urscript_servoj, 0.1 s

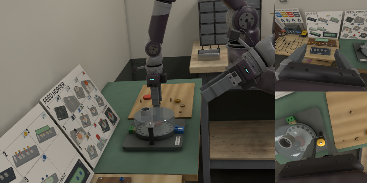R joints 6 30 35 97 0 18 -161, 416 -227 113, 0 0 -100, -43 -90 0, 37. L joints 52 -5 39 123 102 52 12, 400 349 338, 85 -15 -50, -29 -93 -23, 94. Torso joints 788. Base. Camera 699 1215 678, -13 -93 -33, -98 18 -10
servoj([0.1076, 0.5319, 0.6070, 1.6884, 0.0034, 0.3101, -2.8116]) # right
rq_move(154) # right
servoj([0.9145, -0.0946, 0.6730, 2.1437, 1.7874, 0.9010, 0.2098]) # left
rq_move(0) # left
set_torso([0.788])
set_base([0.000, 0.000, 0.0000])

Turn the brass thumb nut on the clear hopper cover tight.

servoj([0.1071, 0.5319, 0.6070, 1.6869, 0.0029, 0.3128, -2.9241]) # right
